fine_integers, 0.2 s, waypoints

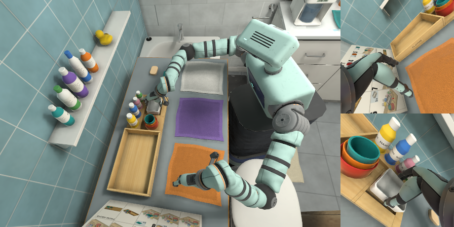R 676 -85 854, 0 0 -100, 95 -33 0, 66, tips 13 1 105, 18 80 107, 4 79 105. L 581 365 949, 0 0 -100, -99 16 0, 78, tips 12 7 104, 17 -82 106, 3 -85 105. Base. Camera 588 478 1693, 1 -50 -86, -98 18 -11
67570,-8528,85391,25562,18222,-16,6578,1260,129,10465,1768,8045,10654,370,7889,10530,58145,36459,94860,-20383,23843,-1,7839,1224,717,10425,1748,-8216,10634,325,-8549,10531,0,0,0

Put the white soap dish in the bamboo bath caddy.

67559,-8537,85417,25443,18353,44,5161,1251,1495,10471,1757,7746,10702,406,6943,10498,58147,36450,94864,-20378,23838,9,7809,1235,646,10474,1787,-8670,10521,331,-8587,10530,85,-7,9
